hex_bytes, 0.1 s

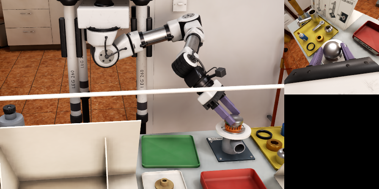R 289 534 1009, 69 64 -34, -44 0 -90, 57. Camera 663, 0 41 91, 100 0 0

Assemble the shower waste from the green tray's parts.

7EA800809800800800936
